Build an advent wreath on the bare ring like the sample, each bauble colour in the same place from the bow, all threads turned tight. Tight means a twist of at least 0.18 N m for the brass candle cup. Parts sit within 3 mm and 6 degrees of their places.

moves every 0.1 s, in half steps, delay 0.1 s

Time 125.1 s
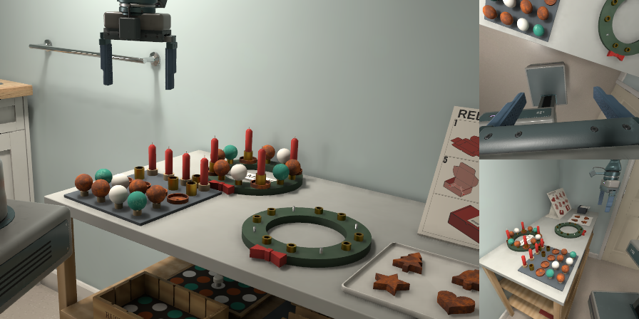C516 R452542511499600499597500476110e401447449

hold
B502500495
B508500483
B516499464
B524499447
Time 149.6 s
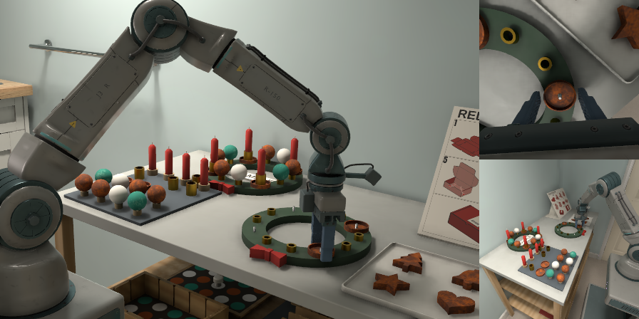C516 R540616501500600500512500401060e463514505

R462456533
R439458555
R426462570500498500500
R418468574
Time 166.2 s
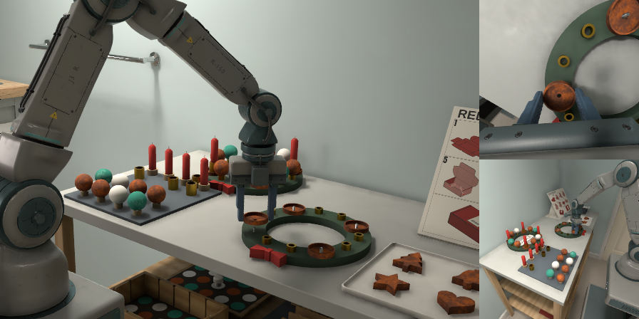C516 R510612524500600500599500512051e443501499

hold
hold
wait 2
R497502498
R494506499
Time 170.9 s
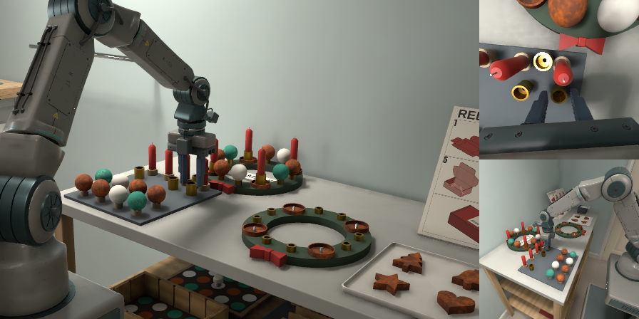C516 R472615584500600501589500454036e425510525

R500512500
hold
hold
hold
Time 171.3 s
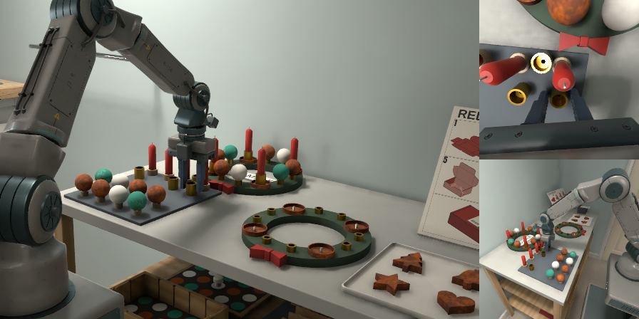C516 R472617584500600500589500454036e425510525

R500500500500500500495
hold
R500500500500500500495
hold
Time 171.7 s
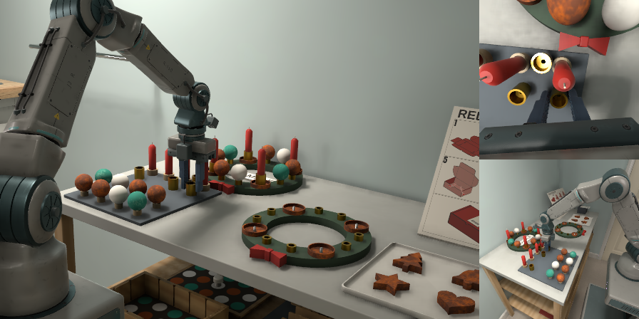C516 R472617584500600501589500454026e425510525

R500500500500500500495
hold
R500500500500500500495
R500500500500500500504
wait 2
R500488500
R502476497500498500500
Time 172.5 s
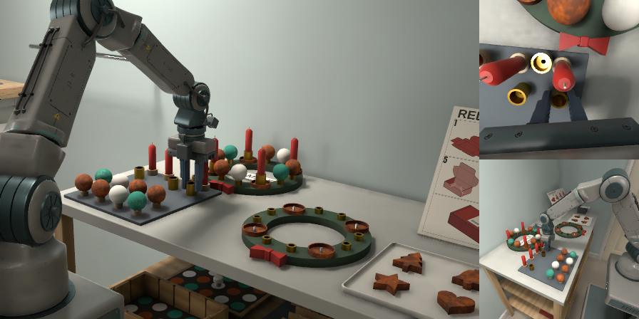C516 R472617584500600500589500454026e425510525

R518466478500488500500
R536466456500476500500
R549474438500466500500e517478464
R552482433500462500500
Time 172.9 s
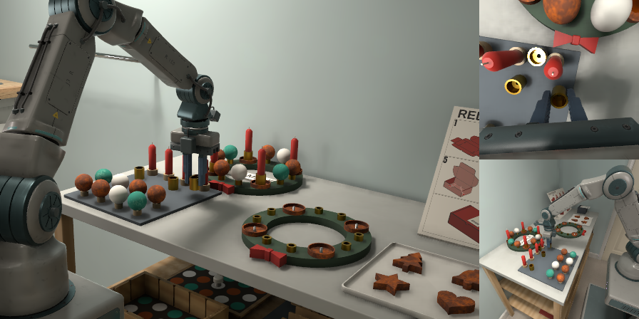C516 R476610578500600501593500464026e428506519

R552488433498462499500
R556488433498462499500
R555490432498462499500
R555492432498460499500
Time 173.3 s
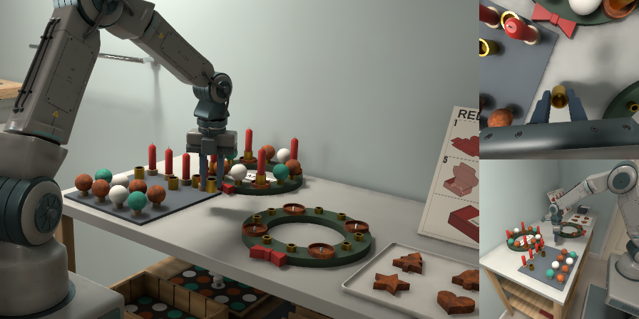C516 R487608565500600501600500491026e433503512

R555494432498460499500
R555496432500462500500
R556496431500462500500
R556498431498460499500
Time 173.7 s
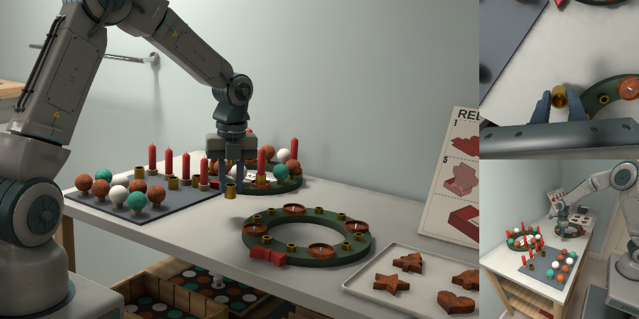C516 R499607551500600501598500519026e439502505

R555498432498460499500
R553500431498462499500
R553500431500462500500
R555500432500460500500
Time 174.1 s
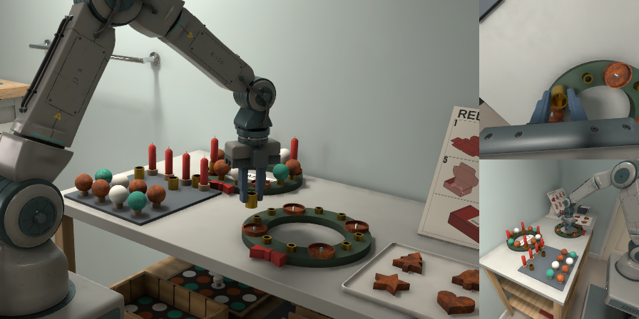C516 R510607537500600500589500545026e445502500

R555498432498460499500
R555498432498460499500
R555500432498462499500
R555500432500462500500
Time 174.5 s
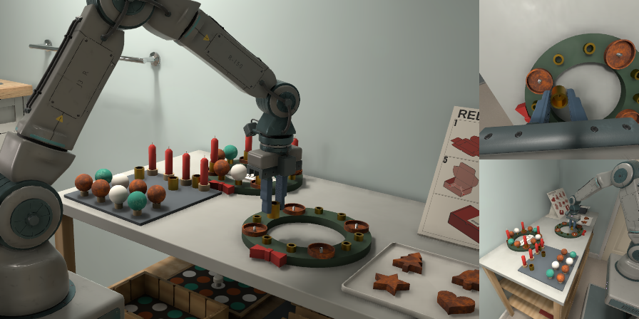C516 R521607523500600500573500568026e451503495

R555500432500460500500e531510479
R553498431498460499500
R554500434498462499500
R550502437500464500500
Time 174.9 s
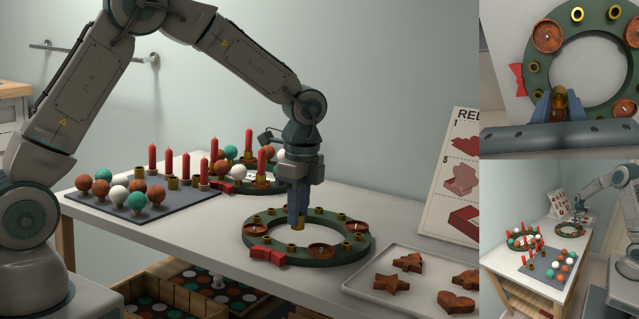C516 R532607509500600500551500586026e458505490

R539512451500472500500
R525520471500484500500
R510516487
R503506495499498497500
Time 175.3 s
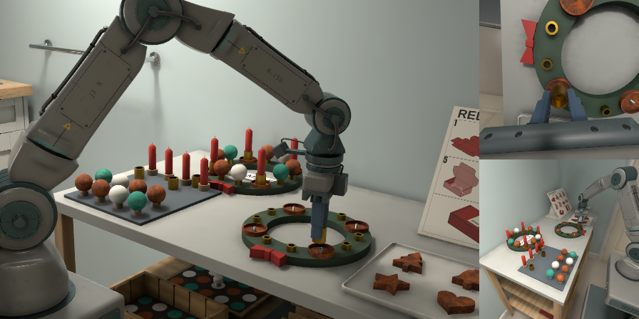C516 R539610501499600500536500593026e464508487

R500498500
R499498502500500500500
hold
R500500500
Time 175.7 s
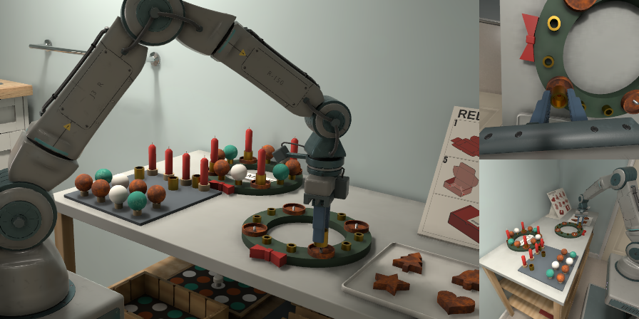C516 R539610501500600500536500593026e463508487

hold
R503502499
R504506500
R503508499
R500508500
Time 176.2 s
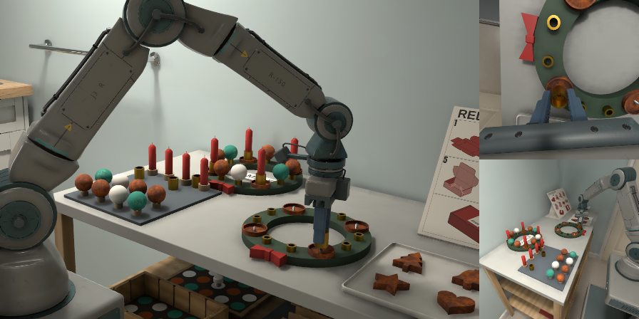C516 R540611501500600500536500593026e464508487

R500508500
R500508500
R500508500
R500508500
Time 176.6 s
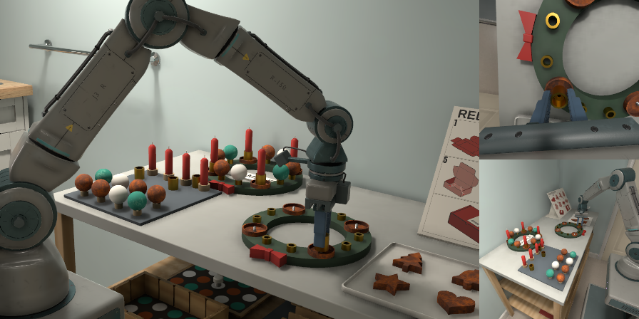C516 R540612501500600500536500593026e465509487

R500506500
hold
hold
R500502500500542500500
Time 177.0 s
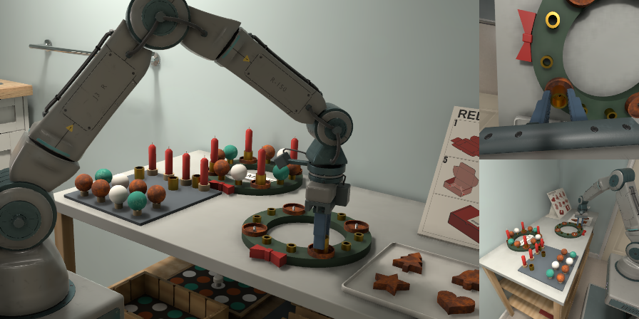C516 R540613500500600500536500593026e465509487

R500502500500586500500
R500502500503608499500
R500502500503610499500e493506535
R498502499502612501500
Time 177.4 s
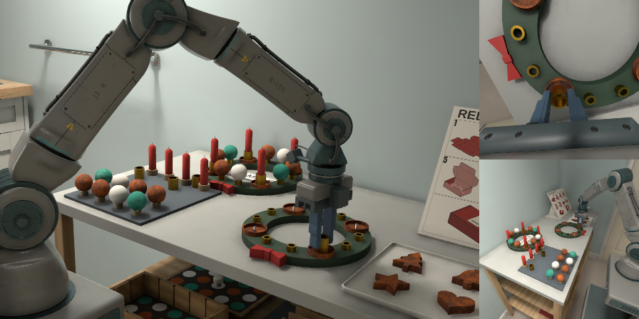C516 R540613501500600500586500551026e464510492

R498502499500612500500
R498502499500612500500
R498502499502612501500
R498502499502610501500
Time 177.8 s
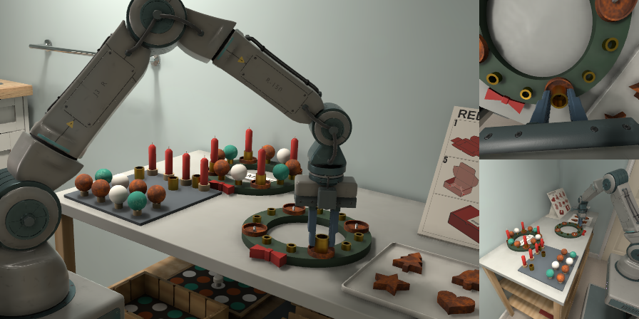C516 R540613501500600500597500476026e463512499

R496502500502610501500e493512538
R496502500500612500500
R496502500502612501500
R496502500502610501500
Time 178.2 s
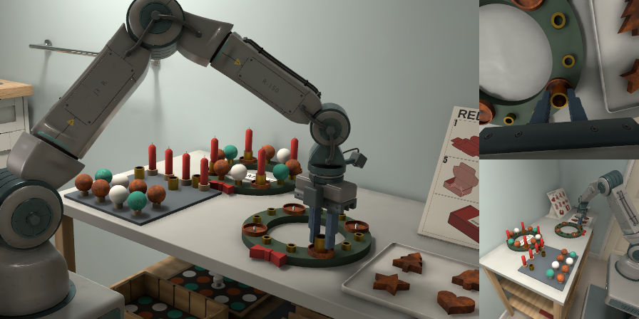C516 R540613500501600500552500415025e462514506

R495502501502610501500
R495502501502612501500
R495502501502612501500e496524542
R495502501502610501500
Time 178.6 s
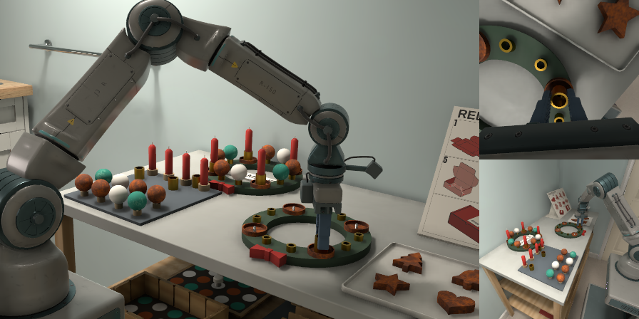C516 R540613500501600500477500403025e461517513

R495502504502610501500
R495502504503612502500
R495502504503612502500e499528537
R495502504502610501500
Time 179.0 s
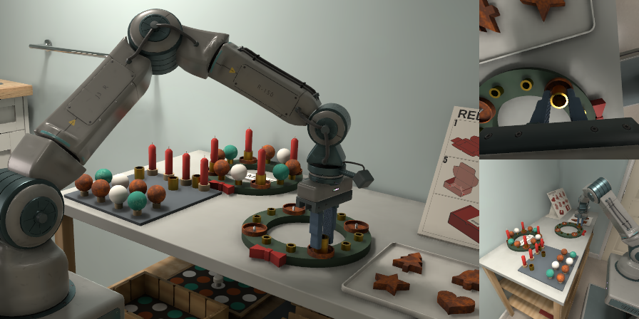C516 R540613500500600500415500447025e460523520

R495502504502610501500
R497502505503610499500
R497502505503612499500e497536536
R497502505502612501500
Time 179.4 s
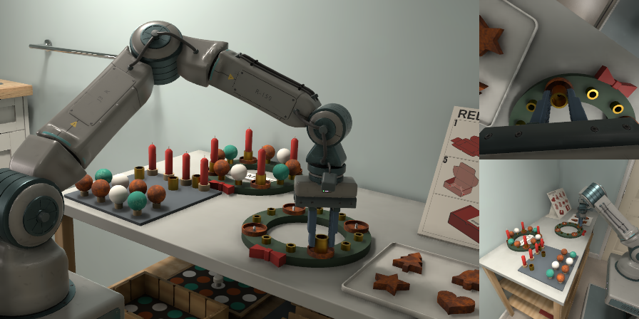C516 R540613500500600500402500521025e460529527

R498502503500604500500
R498502503500566500500
R498502503500528500500
hold
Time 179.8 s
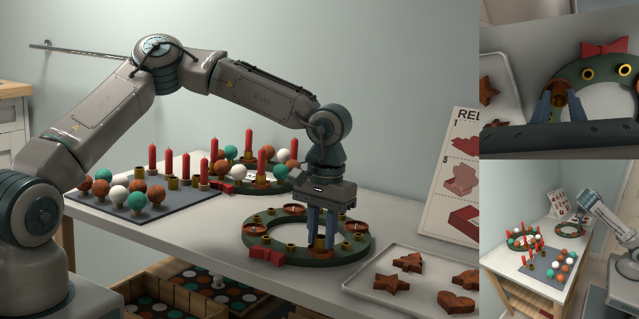C516 R540613500500600500424500565025e460533531

hold
R500500500
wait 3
R499500502500500500510
hold
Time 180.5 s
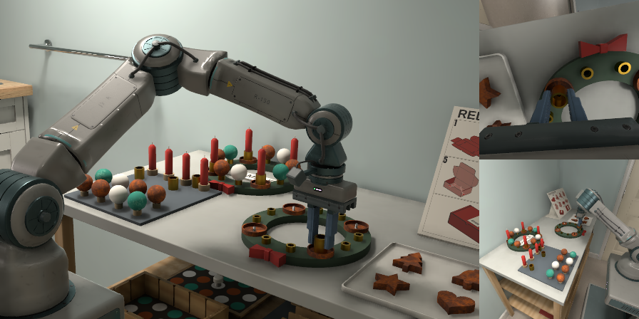C516 R540613500500600500424500565027e460533531

hold
hold
R501500498500498500500
R500500500500464500500
R499502502500422500500
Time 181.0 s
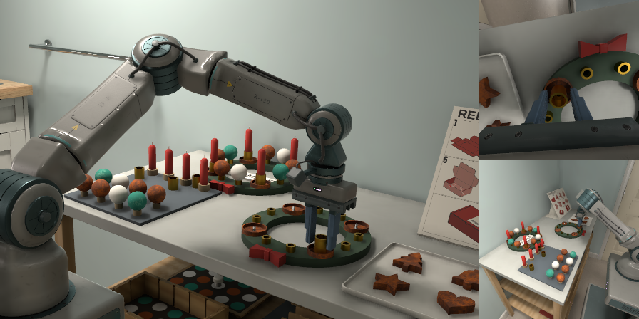C516 R540613500500600500419500559035e460532530

R499502502500396500500
R500500500500390500500e500470472
R500500500500390500500
R500500500498390499500
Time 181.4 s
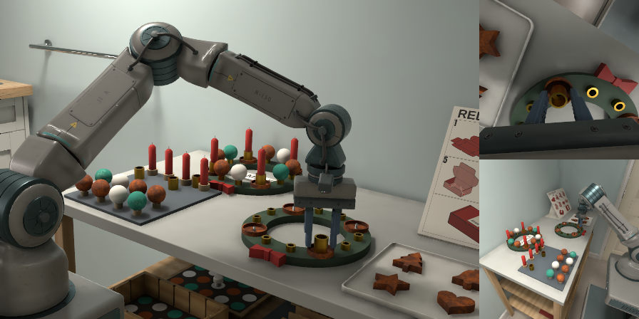C516 R540614501500600500401500487035e460526524

R501500498498390499500
R500498500500388500500e502474466
R500498500500388500500
R500500500498390499500
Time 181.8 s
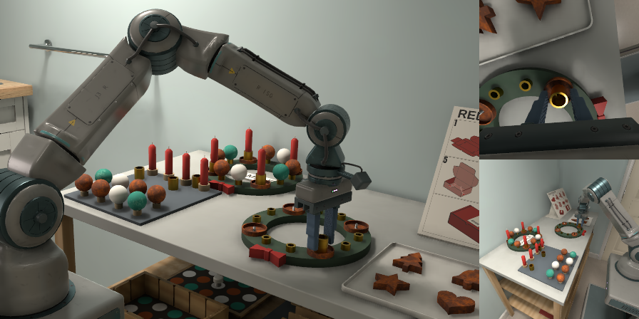C516 R540614501500600501439501421035e460520517

R500500500498390499500
R500500500497390501500
R500498500499390502500e505484468
R500500500500390500500
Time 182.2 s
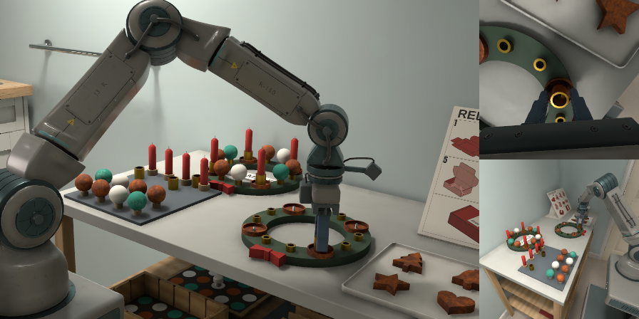C516 R540614501500600500513500401035e461516509

R500500500500390500500
R501500498498390499500
R500498500498388499500
R500500500498388499500
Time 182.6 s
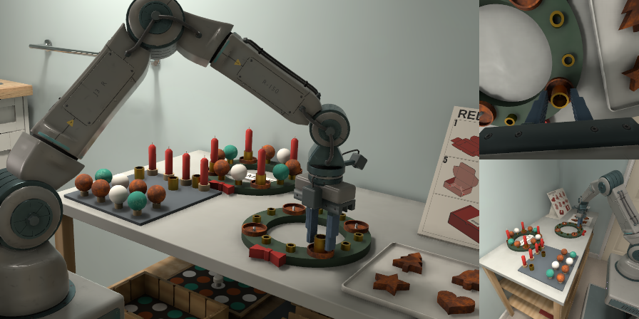C516 R540614501500600500579500439035e462512502

R500498500500390500500e505492473
R500500500500390500500
R500500500498390499500
R500500500498390499500
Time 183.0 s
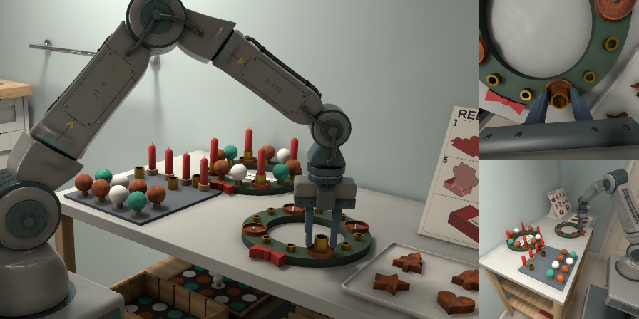C516 R540613501500600500599500513035e463511496

R500500500498390499500
R500500500498390499500
R500500500498390499500
R500500500497392501500
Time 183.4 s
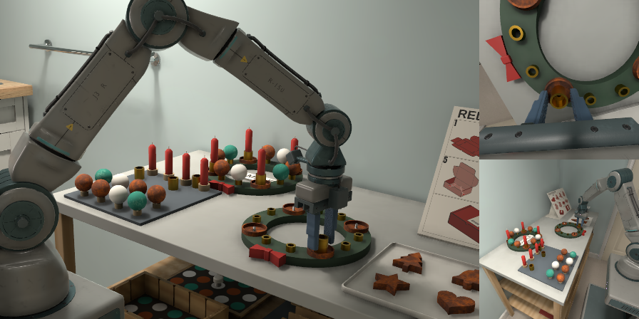C516 R540614501500600500561500579035e464509489

R500500500499424502500
R500498500500466500500
R500500500
hold
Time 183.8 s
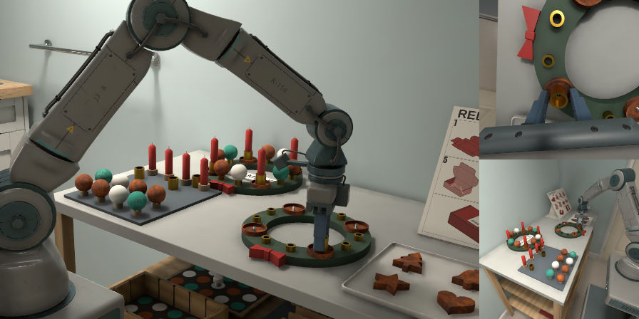C516 R540613501500600500531500595035e465509486

hold
hold
R500500500500500500495
hold
R500500500500500500495
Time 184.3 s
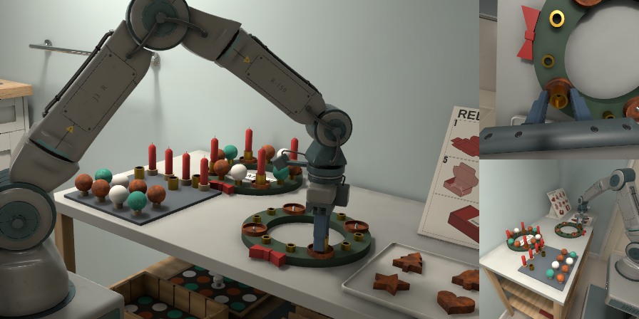C516 R540614501500600500531500595030e465509486

hold
R499500502500500500495
hold
R500500500500500500495
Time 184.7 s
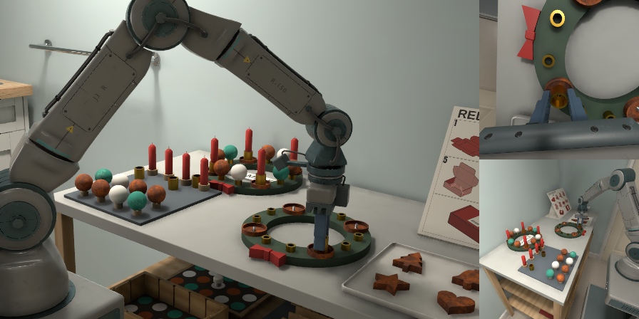C516 R540614500500600500531500595026e465509486

R500500500500500500504
R500500500500516500500e498502511
R500500500502556501500
R499500502502592501500
R499500502502610501500
